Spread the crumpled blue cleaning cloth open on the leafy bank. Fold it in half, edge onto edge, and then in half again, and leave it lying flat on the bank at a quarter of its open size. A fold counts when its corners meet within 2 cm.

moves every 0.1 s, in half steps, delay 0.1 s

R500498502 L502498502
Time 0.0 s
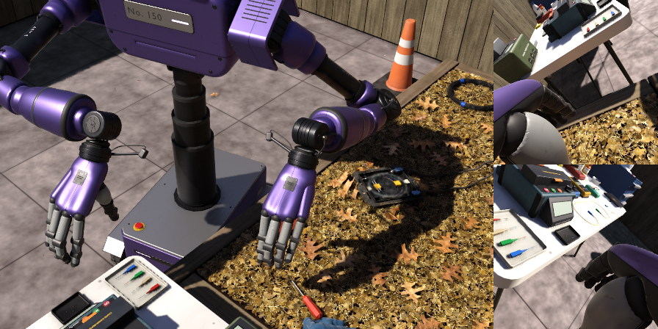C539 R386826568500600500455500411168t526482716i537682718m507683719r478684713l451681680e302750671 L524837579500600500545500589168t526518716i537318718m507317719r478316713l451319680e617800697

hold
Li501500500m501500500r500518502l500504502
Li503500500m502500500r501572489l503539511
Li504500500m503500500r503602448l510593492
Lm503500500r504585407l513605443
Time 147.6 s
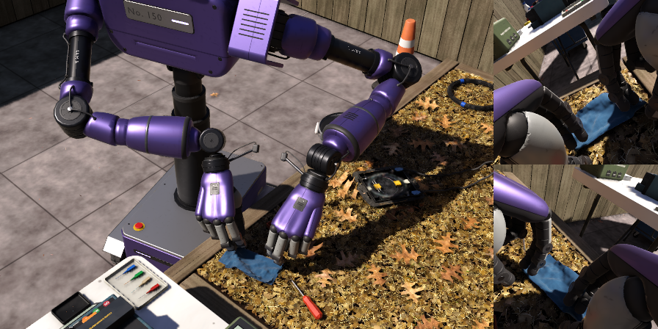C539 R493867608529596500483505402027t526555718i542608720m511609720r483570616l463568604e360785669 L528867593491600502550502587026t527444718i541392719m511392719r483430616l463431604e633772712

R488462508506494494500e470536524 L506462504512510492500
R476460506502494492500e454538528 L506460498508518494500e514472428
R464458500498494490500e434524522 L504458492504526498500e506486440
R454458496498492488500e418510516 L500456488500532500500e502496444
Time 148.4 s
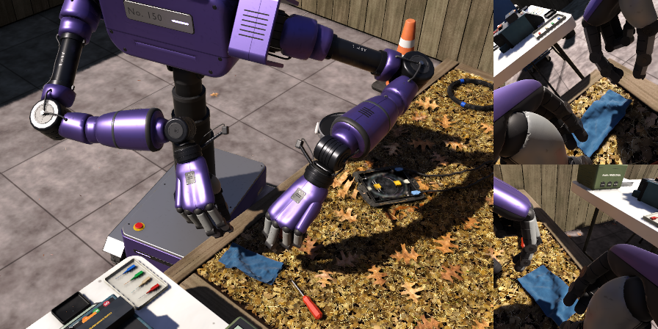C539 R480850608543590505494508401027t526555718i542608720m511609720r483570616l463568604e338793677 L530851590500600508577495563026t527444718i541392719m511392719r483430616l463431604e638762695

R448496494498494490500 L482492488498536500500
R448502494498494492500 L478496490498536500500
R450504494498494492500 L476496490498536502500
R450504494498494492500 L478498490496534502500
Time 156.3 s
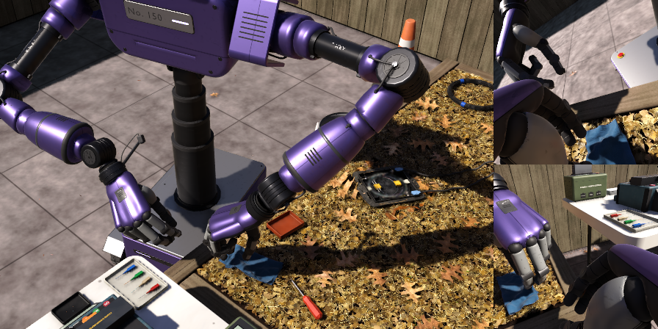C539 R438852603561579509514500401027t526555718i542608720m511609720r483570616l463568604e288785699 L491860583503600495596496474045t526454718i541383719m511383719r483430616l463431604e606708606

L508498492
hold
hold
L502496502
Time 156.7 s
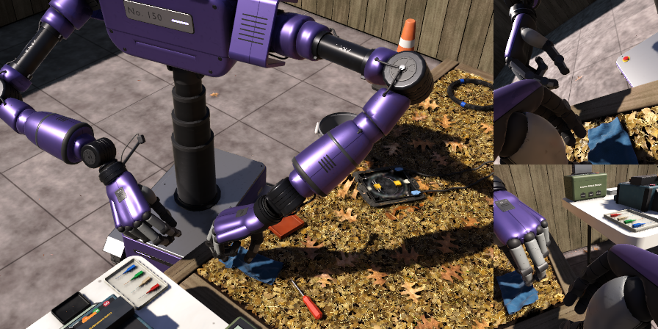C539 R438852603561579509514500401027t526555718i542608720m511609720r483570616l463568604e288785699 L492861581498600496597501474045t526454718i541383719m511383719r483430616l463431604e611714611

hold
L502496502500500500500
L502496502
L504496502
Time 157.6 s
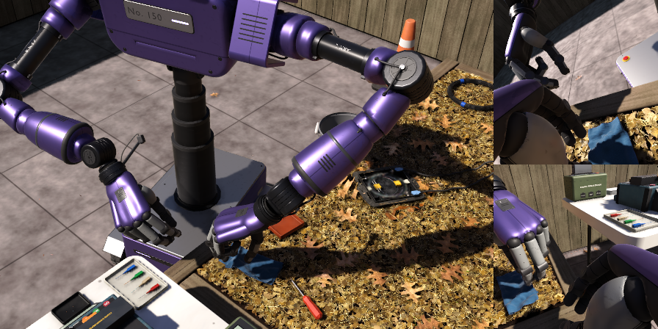C539 R438852602561579509514500401027t526555718i542608720m511609720r483570616l463568604e288785699 L492860581499600496597500474045t526454718i541383719m511383719r483430616l463431604e611713611

L500510498496484496500e454460458
L498514496496478496500e442452450
L500518496496476496500e430450444
L500520496496476496500e416450438
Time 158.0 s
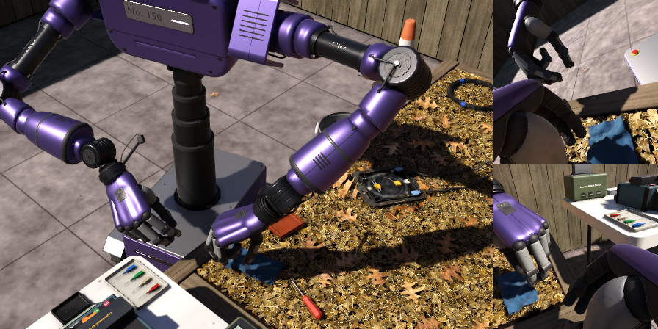C539 R438852602561579509514500401027t526555718i542608720m511609720r483570616l463568604e288785699 L491863580501600495599498486045t526454718i541383719m511383719r483430616l463431604e606706607

L498522498496482496500e416462440
L498520500496490496500e426482448
L500520504e452506464
L500518504e482522480
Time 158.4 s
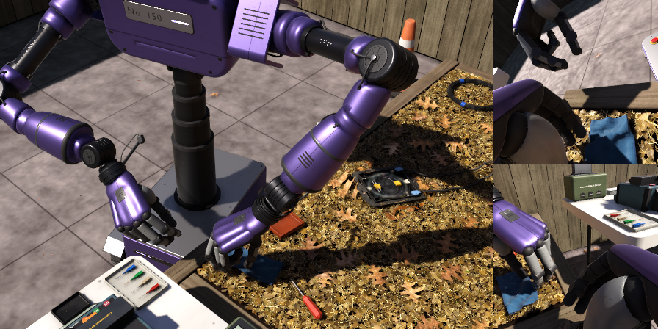C539 R438852603561579509514500401027t526555718i542608720m511609720r483570616l463568604e288786699 L491869579504600494600496501045t526454718i541383719m511383719r483430616l463431604e589694596

L500512506e498534490
L498506506e502534494
Le504530496
Le502524496
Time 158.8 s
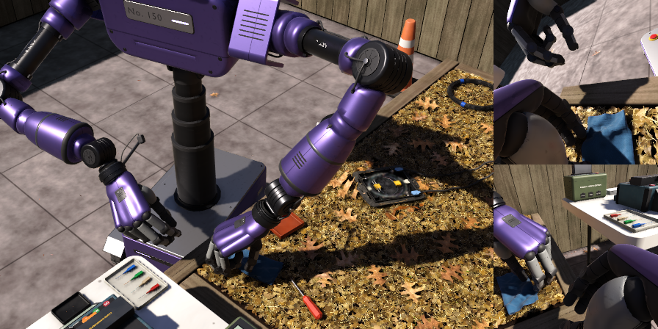C539 R438852603561579509514500401027t526555718i542608720m511609720r483570616l463568604e288785699 L492871579505600493600495500045t526454718i541383719m511383719r483430616l463431604e588696595

Le500522494
Le500524494
Le498524494
Le504522496
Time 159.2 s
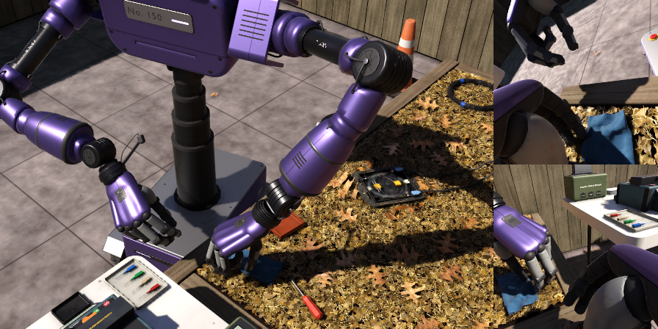C539 R438852602561579509514500401027t526555718i542608720m511609720r483570616l463568604e288785699 L492871578505600493600495500045t526454718i541383719m511383719r483430616l463431604e588696595

L494500512500500500500
hold
hold
L496498508500502500500t500503500i500497500m500497500
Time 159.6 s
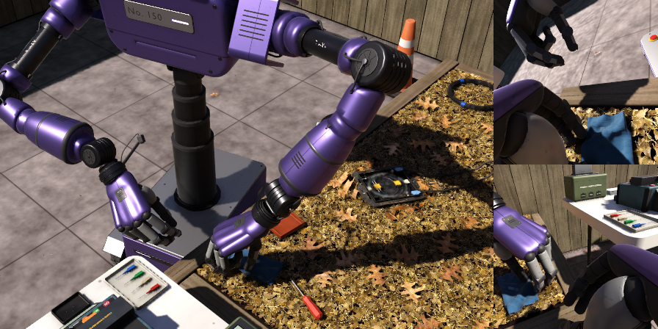C539 R438852603561579509514500401027t526555718i542608720m511609720r483570616l463568604e288785699 L491871579504600493600496500044t526454718i541383719m511383719r483430616l463431604e587695594

L494498508500504500500t500511500i500488500m500489500
L494500506498506502500t500511500i500487500m500489500
L490500506498508502500t500508500i500489500
L492498508498508502500
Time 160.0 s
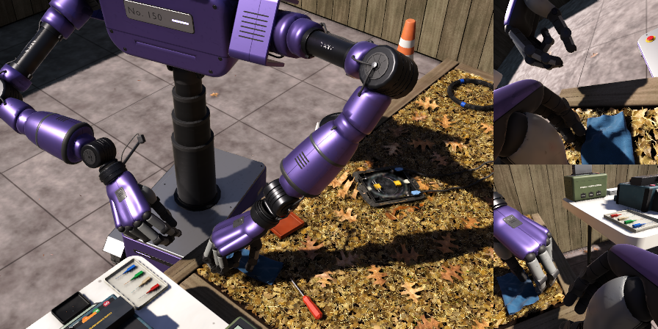C539 R438852602561579509514500401027t526555718i542608720m511609720r483570616l463568604e288785699 L490871579504600493600495496064t526464718i541375719m511372719r483430616l463431604e597705600

L490498508498506504500i501493501
hold
L498500504500502502500
Le486518488
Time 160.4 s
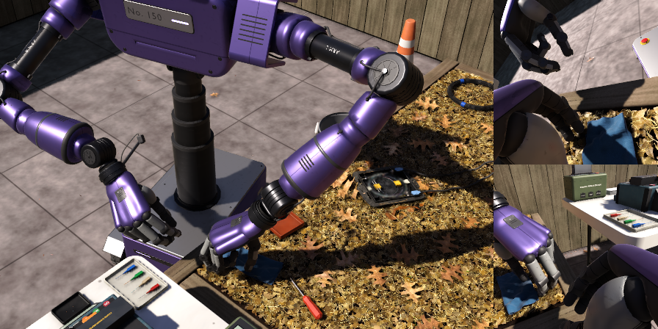C539 R438852603561579509514500401027t526555718i542608720m511609720r483570616l463568604e288785699 L489871580503600493600496492069t526465718i541369719m511371719r483430616l463431604e600708601

Li501499500
hold
L500498504i500500501
hold
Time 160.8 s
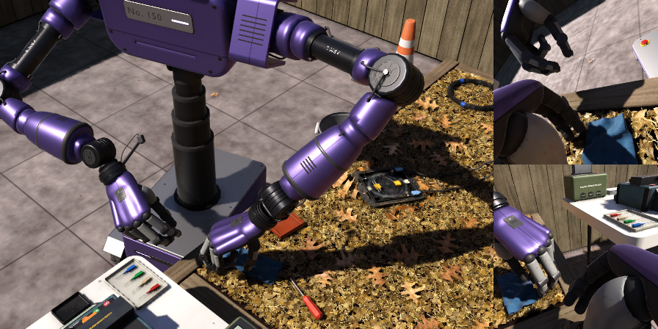C539 R438852603561579509514500401027t526555718i542608720m511609720r483570616l463568604e288785699 L488871580502600493600497492069t526466718i542369719m511371719r483430616l463431604e601709602

hold
L502496504i501500500
L502490504
L502482502i500501499
L502474502
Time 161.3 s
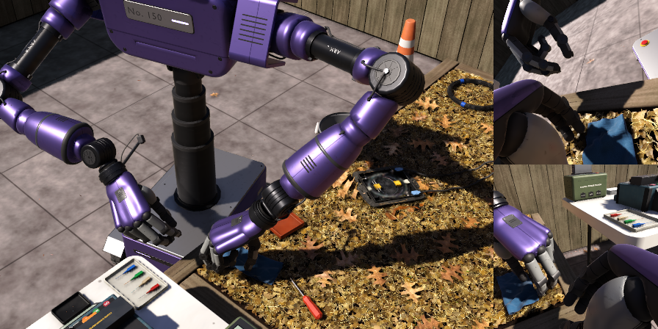C539 R438852602561579509514500401027t526555718i542608720m511609720r483570616l463568604e288785699 L488870580502600493600497492069t526466718i542370720m511371719r483430616l463431604e601709602

L508470504500504500500
L512466506502510500500e514514512
L520466508504514500500e514512512
L522466506504514500500e514508512
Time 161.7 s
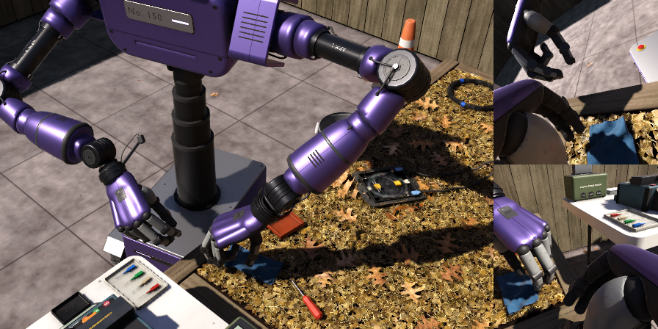C539 R438852603561579509514500401027t526555718i542608720m511609720r483570616l463568604e288785699 L490863581501600493599498485069t526466718i542370719m511371719r483430616l463431604e609710609

L524470508504514500500e504506504
L522474506506514500500e492498492
L516480506506510500500e482492482
L510486502504506498500e478488476
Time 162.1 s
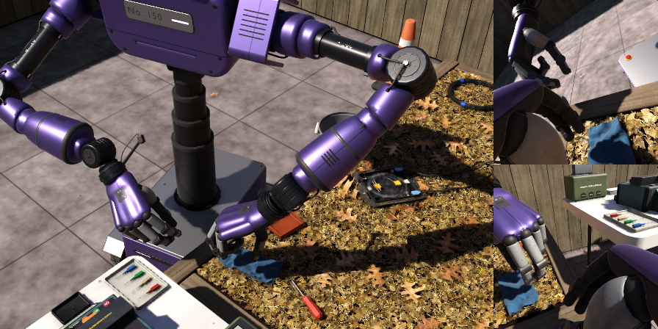C539 R438852603561579509514500401027t526555718i542608720m511609720r483570616l463568604e288785699 L494858582498600495597501476069t526466718i542371719m511371719r483430616l463431604e614712614

L508494502
hold
hold
hold
